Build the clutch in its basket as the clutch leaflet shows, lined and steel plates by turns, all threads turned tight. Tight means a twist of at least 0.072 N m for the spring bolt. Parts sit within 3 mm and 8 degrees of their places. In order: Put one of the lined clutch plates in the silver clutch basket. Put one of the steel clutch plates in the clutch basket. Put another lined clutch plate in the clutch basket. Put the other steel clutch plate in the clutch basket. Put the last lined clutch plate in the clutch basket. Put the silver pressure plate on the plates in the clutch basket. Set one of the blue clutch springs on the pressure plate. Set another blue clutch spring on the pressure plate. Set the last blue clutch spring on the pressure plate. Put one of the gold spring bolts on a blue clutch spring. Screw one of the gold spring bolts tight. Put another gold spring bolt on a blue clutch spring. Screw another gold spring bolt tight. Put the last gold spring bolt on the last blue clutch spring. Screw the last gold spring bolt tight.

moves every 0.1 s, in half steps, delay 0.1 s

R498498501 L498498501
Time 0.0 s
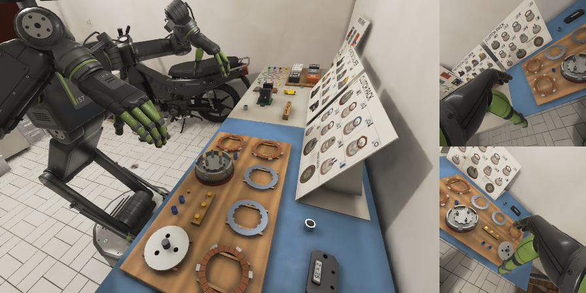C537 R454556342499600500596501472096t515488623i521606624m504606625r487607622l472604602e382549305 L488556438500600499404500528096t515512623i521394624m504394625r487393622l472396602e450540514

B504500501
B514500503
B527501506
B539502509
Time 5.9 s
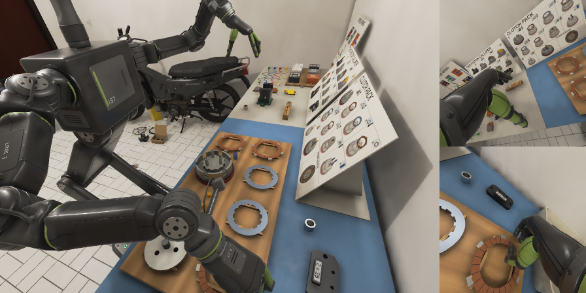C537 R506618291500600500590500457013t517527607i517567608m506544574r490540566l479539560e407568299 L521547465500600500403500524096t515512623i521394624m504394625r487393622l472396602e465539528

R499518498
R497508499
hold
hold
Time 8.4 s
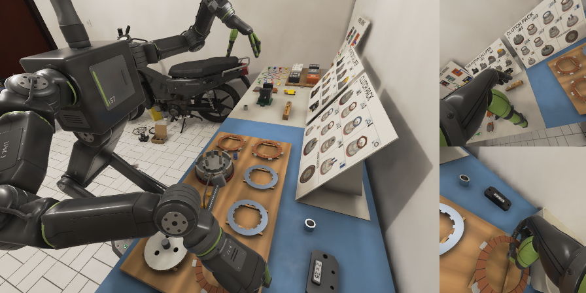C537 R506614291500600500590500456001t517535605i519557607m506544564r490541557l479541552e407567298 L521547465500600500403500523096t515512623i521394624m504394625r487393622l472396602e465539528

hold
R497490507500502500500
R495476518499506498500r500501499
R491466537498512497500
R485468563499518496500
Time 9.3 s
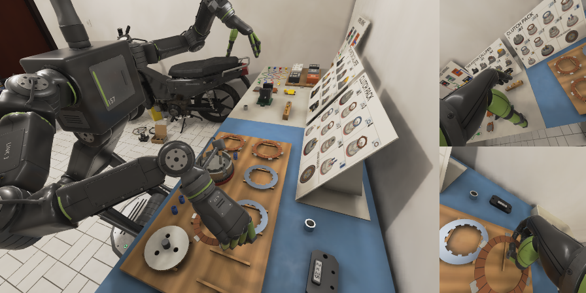C537 R502605311505600498578494437001t517535605i519557607m506545563r490542556l478541551e408568299 L521547465500600500403500523096t515512623i521394624m504394625r487393622l472396602e465539528

R478468607496532493500e558508533
R479470605497532495500e569490535
R479476601497530495500e576476538
R482486592495528496500e574474542
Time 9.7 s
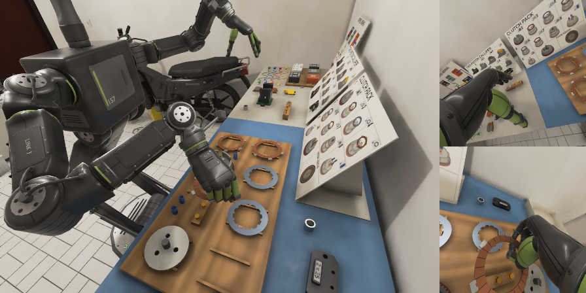C537 R497599333509599493560488421001t517535605i519557607m506545563r490543556l478541551e419569305 L521547465500600500403500523096t515512623i521394624m504394625r487393622l472396602e465539528

R484494588496526498500e577448542
R485496585497524499500e581400542
R483498582497524499500e580378550
R483498574496526498500e573394569 Le498496501
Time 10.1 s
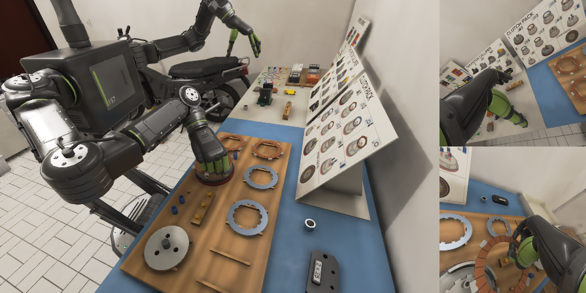C537 R494598351510599487544484412001t517535605i519557607m506545563r490543556l478541551e435557314 L521547465500600500403500523096t515512623i521394624m504394625r487393622l472396602e465539528

R484502569496524498500e561424577 Le498492501
R487508557497520499500e547450570
R491518533498512501500e527478547
R495518513e513492523 Le500504500
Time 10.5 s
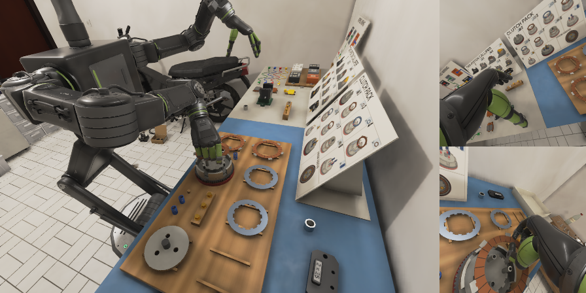C537 R491599365510598482529480406001t517535605i519557607m506545563r490543556l478541551e448540328 L521547466500600499403500524096t515512623i521394624m504394625r487393622l472396602e465538529

hold
hold
R497502499
hold
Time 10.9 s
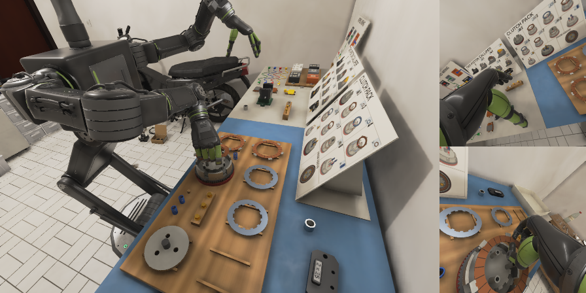C537 R491602366509598482529480406001t517535605i519557607m506545563r490543556l478541551e450539331 L521547465500600500403500524096t515512623i521394624m504394625r487393622l472396602e465539528

hold
hold
R498498497
hold
hold
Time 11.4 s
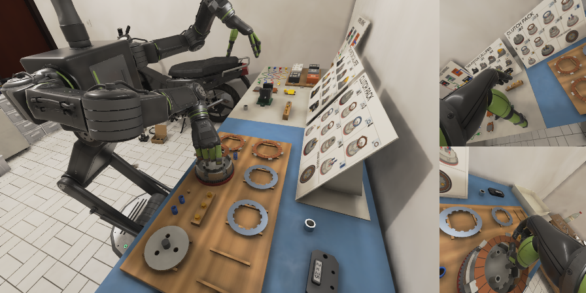C537 R491602366509598482529480406001t517535605i519557607m506545563r490543556l478541551e450539331 L521547465500600500403500523096t515512623i521394624m504394625r487393622l472396602e465539528

R498502497500496500500
R498508497500492500500e498490497
R496518498e503482508
R497524499e505484511
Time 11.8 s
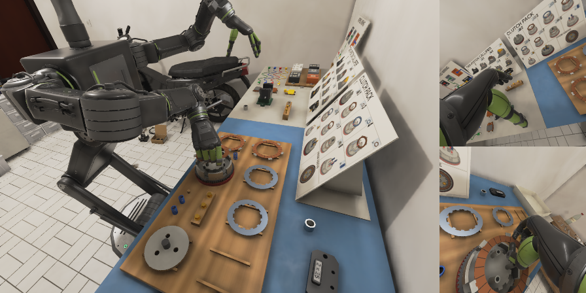C537 R491603365509598482532480407001t517535605i519557607m506545563r490543556l478541551e449538331 L521547465500600500403500523096t515512623i521394624m504394625r487393622l472396602e465539528

R499524498e505488511
R499522498e505494511
R499518498e505494511
R497514499e505496511
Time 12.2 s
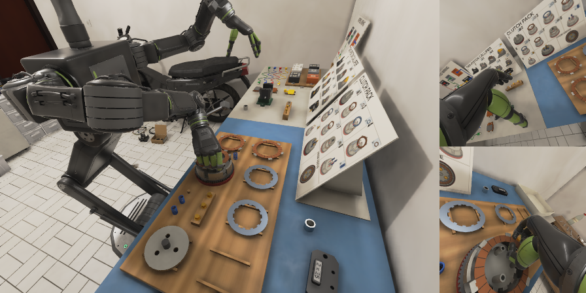C537 R491608365509598482532480407001t517535605i519557607m506545563r490543556l478541551e450536333 L521547465500600500403500523096t515512623i521394624m504394625r487393622l472396602e465539528

R497510499e504494509
R497508499e504496509
R497506499e502500503
R499504498e501502502
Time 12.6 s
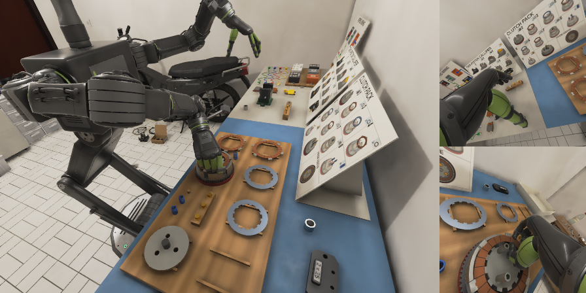C537 R491611365510598482532480407001t517535605i519557607m506545563r490543556l478541551e451534335 L521547465500600500403500524096t515512623i521394624m504394625r487393622l472396602e465539528

R498502497e500502500
hold
hold
hold
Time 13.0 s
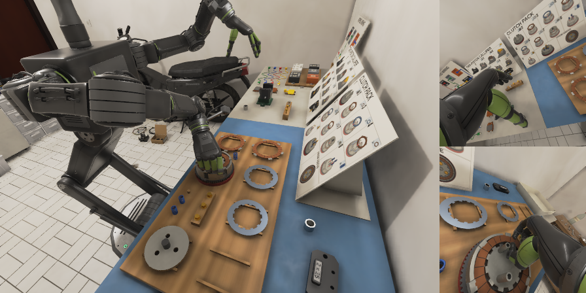C537 R491612365510598483532480407001t518535605i519557607m506545563r490543556l478541551e451535335 L521547465500600500403500523096t515512623i521394624m504394625r487393622l472396602e465539528

Rt502513493i503487492
Rt501505498i501495498
Rt500499500i500501500
Rt500497501i500503500
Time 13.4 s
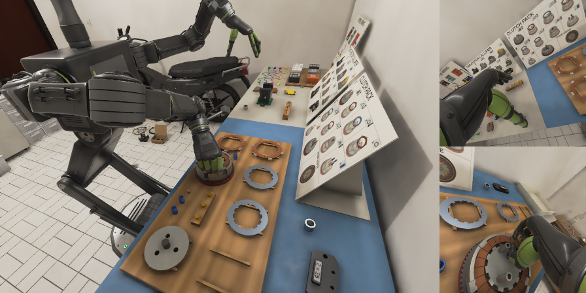C537 R491612365510598482532480407002t518534606i519557607m506545563r490543556l478541551e451535335 L521547465500600500403500523096t515512623i521394624m504394625r487393622l472396602e465539528

Rt500495501i500504500
Rt500491501i499508500m500499505r500498503l500500503
Rt500491501m500498507r500499503l500499503
Rt500492501m500498507r500498506l501498506
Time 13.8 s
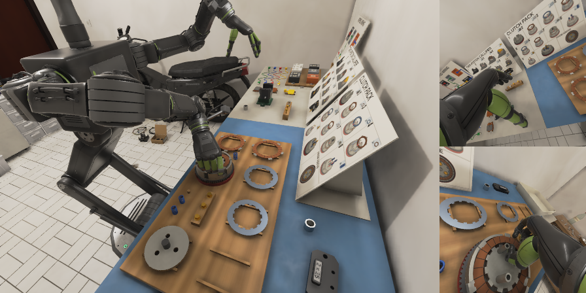C537 R491612365510598483532480407010t518529606i518564607m506544566r490542558l478541553e451534335 L521547465500600500403500524096t515512623i521394624m504394625r487393622l472396602e465539528

R497502502t499494500m500500506r500500504
R497496502m500501504r500500504l500500503
R498488501499500498500m500501503r500500502l500500502
R497476499t500498501r500500502
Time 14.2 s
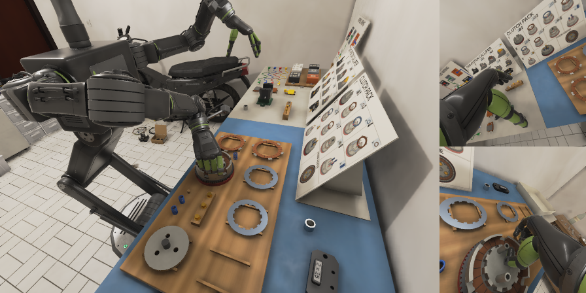C537 R491611365509598483532481407017t517523606i518567607m506543573r490541563l478540558e451534335 L521547465500600500403500524096t515512623i521394624m504394625r487393622l472396602e465539528

R497470499t501503500
R497478499t501504500r500499501l500500501
Rt500504500r500499501
hold
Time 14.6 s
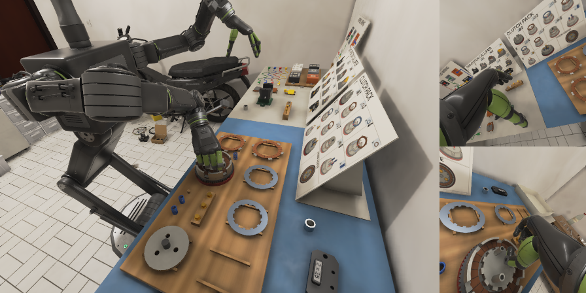C537 R491607365510598482532480407015t517525606i518567607m506543574r490541565l478539559e451531335 L521547465500600500403500523096t515512623i521394624m504394625r487393622l472396602e465539528

hold
R499480498t500499500i500502501e498474504
R503462498500496500500e493454504
R523456499503482501500e487452495
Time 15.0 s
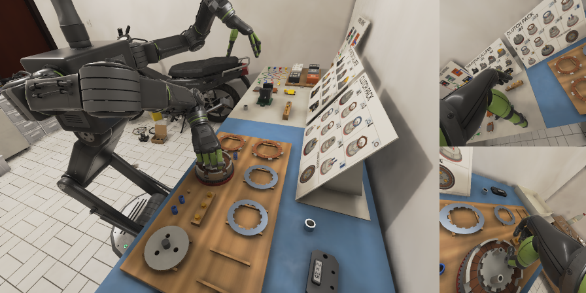C537 R491604365510598482532480407015t517526606i518568608m506544574r490540566l478539560e450529335 L521547465500600500403500524096t515512623i521394624m504394625r487393622l472396602e465539528

R544464497505468504500e483470482
R563478494506458506500e484494472
R573494494506452506500
R576512495507450507500
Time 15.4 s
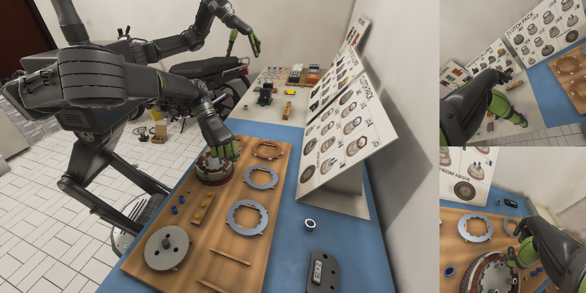C537 R502599365510599489555485418016t517525606i518569608m506544574r490540566l478539560e447523332 L521547465500600500403500523096t515512623i521394624m504394625r487393622l472396602e465539528

R576522495506448508500
R577530496504448507500
R577532496504448507500
R578536494504448507500
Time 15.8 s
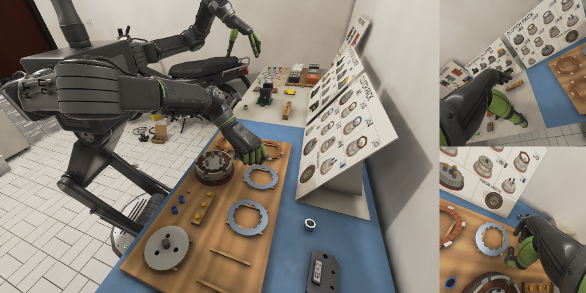C537 R519604365506600496582492443016t517525606i518569608m506544574r490540566l478539560e446527328 L521547465500600500403500523096t515512623i521394624m504394625r487393622l472396602e465539528

R576536495503450508500
R565536497502456506500
R549534498502466503500
R528530498501480502500
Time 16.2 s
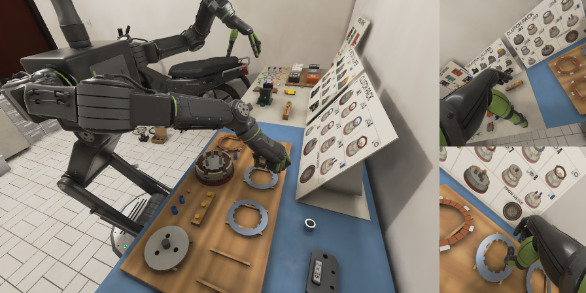C537 R534612365501600499597499475016t517525606i518569608m506544574r490540566l478539560e449534331 L521547465500600500403500523096t515512623i521394624m504394625r487393622l472396602e465539528

R512524499500490500500
R503514501
hold
R496500501
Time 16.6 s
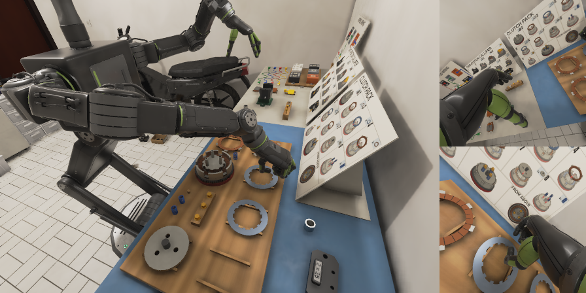C537 R537616365500600499598500481016t517525606i518569608m506544574r490540566l478539560e450539333 L521547465500600500403500524096t515512623i521394624m504394625r487393622l472396602e465539528

hold
R496502498
R499516498
R499530498
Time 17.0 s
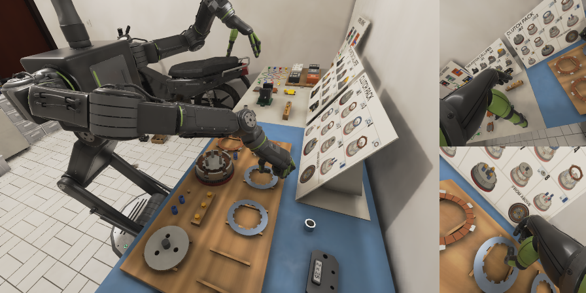C537 R537617365500600499598499481016t517525606i518569608m506544574r490540566l478539560e450540333 L521547465500600500403500523096t515512623i521394624m504394625r487393622l472396602e465539528

R499530498
R499520498
hold
hold
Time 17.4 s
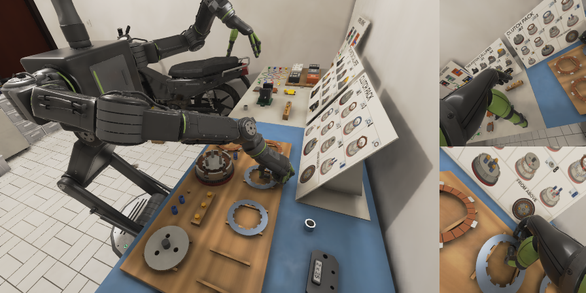C537 R537623365500600500598500481016t517525606i518569608m506544574r490540566l478539560e451543334 L521547465500600500403500523096t515512623i521394624m504394625r487393622l472396602e465539528

hold
hold
Rt500505500i500495500
hold
Ri500494500
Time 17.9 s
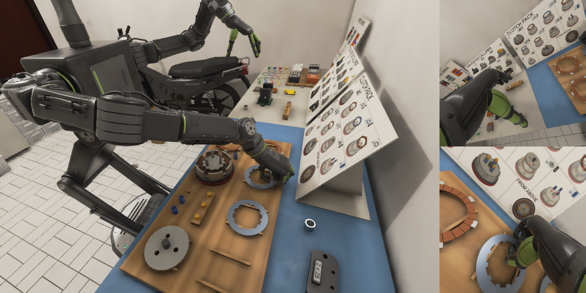C537 R537623365500600500598500481012t517528607i517566608m506544574r490540566l478539560e451543334 L521547465500600500403500524096t515512623i521394624m504394625r487393622l472396602e465539528

Ri500494500
Rt500501500i501494500
Rt500502500i501494500
Rt501501499i501496498
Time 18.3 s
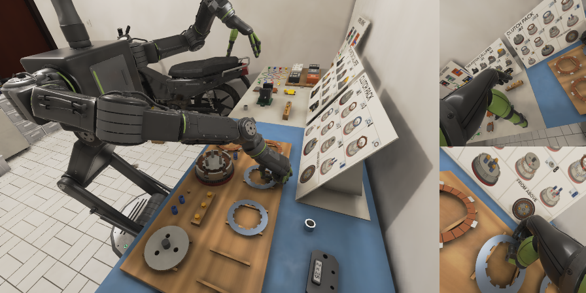C537 R538623365500600500598500481007t517530607i518560609m506544574r490540566l478539560e451543334 L521547465500600500403500523096t515512623i521394624m504394625r487393622l472396602e465539528

Rt501509495i502490493m500500498r500500498l501500498
Rt502517491i503484489m500500497r500500497
Rt502517491m500500497l501500497
Rt501515493i502486492m500500497r500500497
R497498499t501511495i501489494m500500497r500500497l500500498
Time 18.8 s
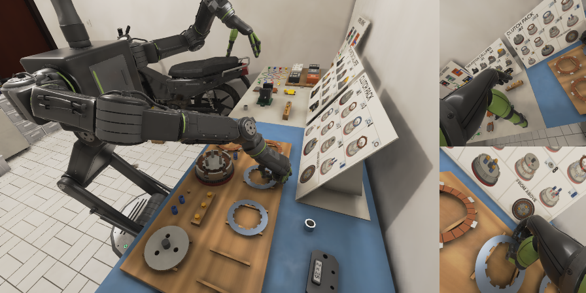C537 R537623365500600500598499481003t518533605i519558607m506544571r490540563l479539557e451543334 L521547465500600500403500523096t515512623i521394624m504394625r487393622l472396602e465539528

R497492499t501507497i500492497m500500497r500500497l500500498
R496478498t501504498i500495498m500500497r500501498l500501498
R499464498t500501500i500500502m500500499r499501500l500501499
R497460499i500501502m500500501l500500501
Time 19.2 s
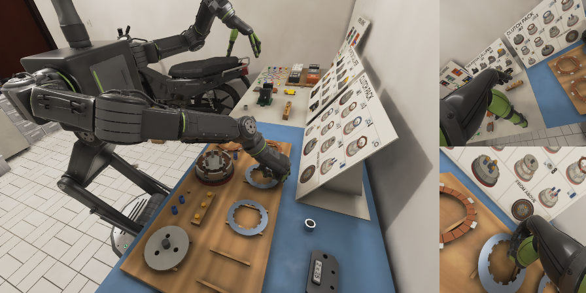C537 R537621364500600500598500481000t518538605i520550604m506544567r490540560l479540555e451542333 L521547465500600500403500523096t515512623i521394624m504394625r487393622l472396602e465539528

R497464499i500500502m500500502r500500502
R497478499t500502499i500499501m500500502
R497492499501500502500
hold
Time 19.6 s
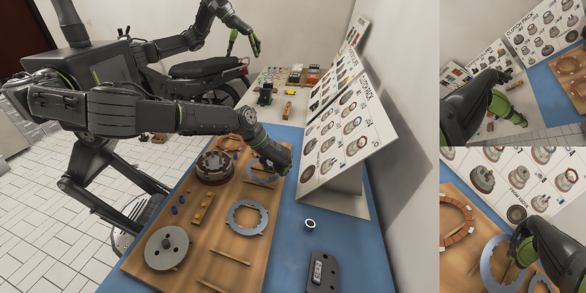C537 R538614365501600500598499481000t518537606i520550605m506544569r490541561l479540556e450538332 L521547465500600500403500524096t515512623i521394624m504394625r487393622l472396602e465539528

hold
R497510499t500504499i500498501m500500501r500500501l500500501
R496520501
R494528499
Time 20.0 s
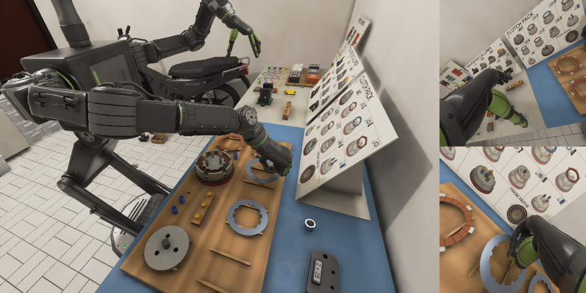C537 R538615365500600500598500481000t518537606i520550606m506544569r490541562l478540556e450539333 L521547465500600500403500523096t515512623i521394624m504394625r487393622l472396602e465539528

R496528498t500505497i500497499
R499520498
R497510499t501506497
R497504499
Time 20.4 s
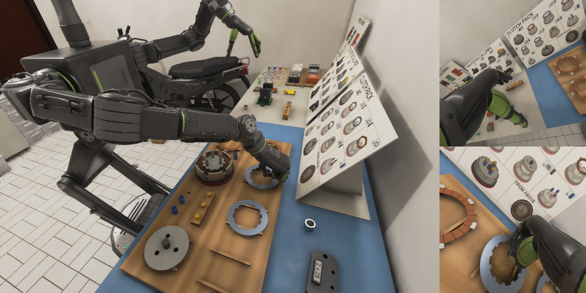C537 R537621365500600500598500481000t517537607i520549607m507543570r490541562l478540557e451542333 L521547465500600500403500523096t515512623i521394624m504394625r487393622l472396602e465539528

hold
hold
hold
Rt500504498i500499499m500500501
Rt500497500i499509501m500500502r500500502l501500501
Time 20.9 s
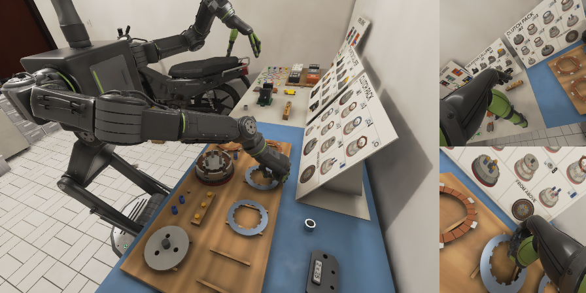C537 R537622365500600500598500481000t517538607i520549607m507543570r490541562l478540557e451543334 L521547465500600500403500524096t515512623i521394624m504394625r487393622l472396602e465539528

Rt500488500i498519501l500500502
Rt499486499i497521501m500500502r500500502
Rt500488500i498517501m500500502r500500502l500500502
Rm500500502
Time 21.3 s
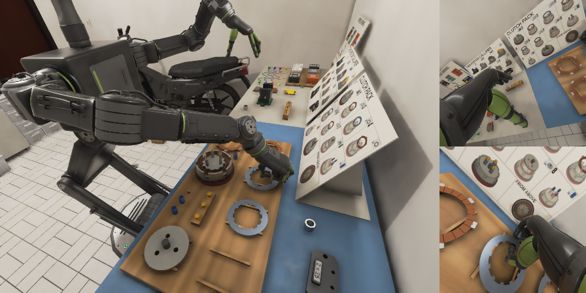C537 R537622365500600500598500481015t517526606i517569607m507543573r490541565l478540558e451543334 L521547465500600500403500523096t515512623i521394624m504394625r487393622l472396602e465539528

R497498499t500497500i500502500
Ri500498500
R496496501l500499500
R493494500
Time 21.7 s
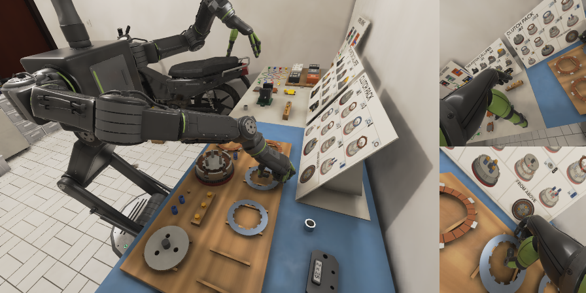C537 R537622365500600500598500481021t517522607i517572608m507543574r490541566l478540560e451543334 L521547465500600500403500523096t515512623i521394624m504394625r487393622l472396602e465539528

R492490498
R494484499
R497476499
R497472499
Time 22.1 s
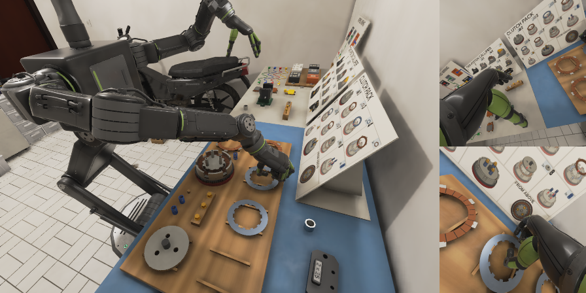C537 R537620365500600500598500481021t517522606i517572608m507543574r490541566l478539560e451542333 L521547465500600500403500524096t515512623i521394624m504394625r487393622l472396602e465539528

R497476499
hold
R498496497
hold
